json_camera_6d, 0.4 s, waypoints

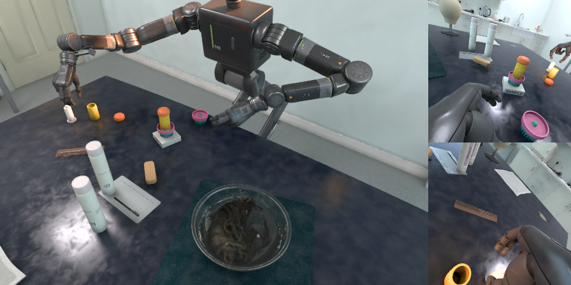R -571 -180 1203, 3 76 64, -20 64 -75, 43, tips 15 18 124, 23 76 125, 6 76 125, -10 40 66, -21 39 60. L 27 -107 1171, -63 15 77, 63 -48 61, 76, tips 15 -1 125, 23 -92 125, 7 -93 125, -10 -40 66, -21 -39 60. Base. Camera 765, 1 -76 -65
{"right": {"position": [-0.571, -0.180, 1.203], "rotation": [0.979, 0.106, -0.173, -0.201, 0.635, -0.746], "gripper": 0.043, "thumb": [0.015, 0.018, 0.124], "index": [0.023, 0.076, 0.125], "middle": [0.006, 0.076, 0.125], "ring": [-0.010, 0.040, 0.066], "little": [-0.021, 0.039, 0.060]}, "left": {"position": [0.027, -0.107, 1.171], "rotation": [-0.455, -0.866, -0.207, 0.634, -0.478, 0.608], "gripper": 0.076, "thumb": [0.015, -0.001, 0.125], "index": [0.023, -0.092, 0.125], "middle": [0.007, -0.093, 0.125], "ring": [-0.010, -0.040, 0.066], "little": [-0.021, -0.039, 0.060]}, "base": [0.000, 0.000, 0.000]}

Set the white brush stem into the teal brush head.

{"right": {"position": [-0.619, -0.175, 1.207], "rotation": [0.985, 0.116, -0.125, -0.171, 0.641, -0.748], "gripper": 0.044, "thumb": [0.015, 0.018, 0.124], "index": [0.023, 0.076, 0.125], "middle": [0.006, 0.076, 0.125], "ring": [-0.010, 0.040, 0.066], "little": [-0.021, 0.039, 0.059]}, "left": {"position": [0.028, -0.108, 1.171], "rotation": [-0.456, -0.866, -0.207, 0.629, -0.477, 0.614], "gripper": 0.076, "thumb": [0.015, -0.001, 0.125], "index": [0.023, -0.092, 0.126], "middle": [0.006, -0.094, 0.125], "ring": [-0.010, -0.040, 0.066], "little": [-0.021, -0.039, 0.060]}, "base": [0.000, 0.000, 0.000]}
